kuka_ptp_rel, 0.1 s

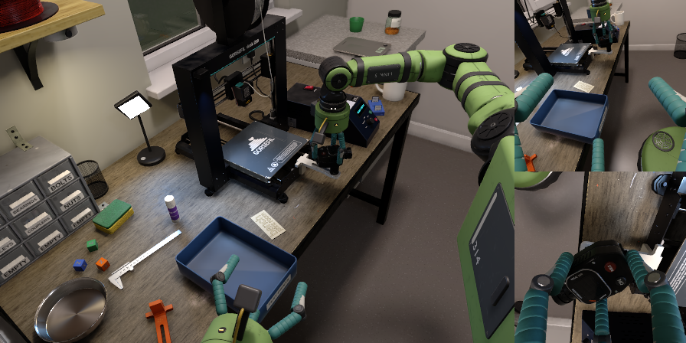R joints 40 87 -40 110 -92 91 -89, 378 -439 894, 0 0 -100, 94 35 0, 63. L joints 33 42 -18 114 -63 73 -28, 415 71 1045, -4 -97 -24, -95 -3 30, 102. Torso joints 672. Camera 316 343 1511, 25 -71 -65, -96 -27 -7

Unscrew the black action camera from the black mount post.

R: PTP_REL {A1 -0.03, A2 0.25, A3 0.01, A4 0.34, A5 0.11, A6 -0.12, A7 0.18}
R: GRIP(81.3)
L: PTP_REL {A1 -0.20, A2 0.15, A3 0.20, A4 0.22, A5 0.13, A6 -0.03, A7 -0.02}
